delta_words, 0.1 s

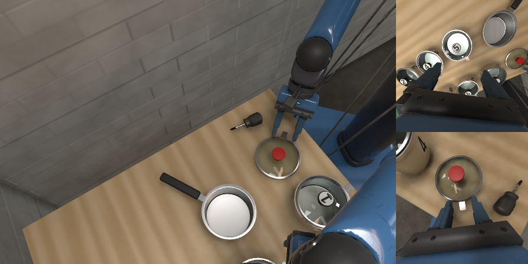R 183 790 364, -19 86 -47, -93 0 37, 44. L 114 584 6, -2 100 -1, 20 2 98, 94. Camera 814, -6 90 43, 100 7 0

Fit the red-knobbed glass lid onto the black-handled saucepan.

R down 5 near 1 tipaway 0 L right 0
